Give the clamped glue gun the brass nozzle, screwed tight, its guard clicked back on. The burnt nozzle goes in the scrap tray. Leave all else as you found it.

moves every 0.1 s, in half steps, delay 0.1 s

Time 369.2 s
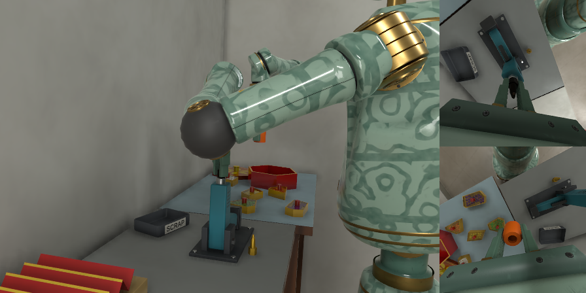C507 R529528523501600500455501411033e575476578 L501544468500600500558500418017e496510399

L504498498498394500500e488472494
L504498498498394500500
L504498498500392500500
L504498498498392500500
L504498498498394500500
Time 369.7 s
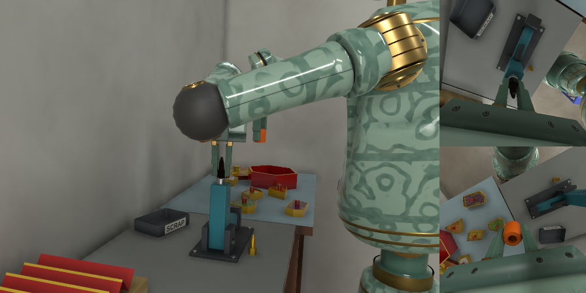C507 R529528523501600500455501411033e575476578 L502544467500600500600500504017e493502397

L504498500498394500500e492476500
L504498500498394500500
L504498500500394500500
L504498500500394498500
L504498500500394498500
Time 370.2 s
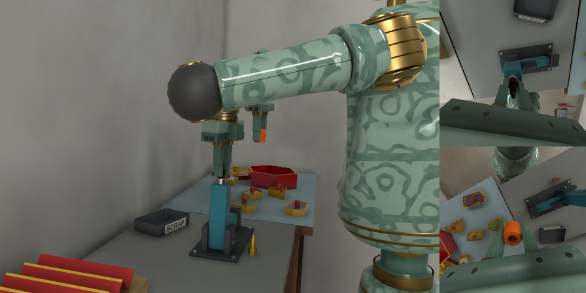C507 R529528523501600500455501411033e575476578 L502544468499600500550500587017e491495397

L504498502500394498500
L504498502500394498500
L504498502500392500500e496480502
L504498502500392498500
L504498502502394498500
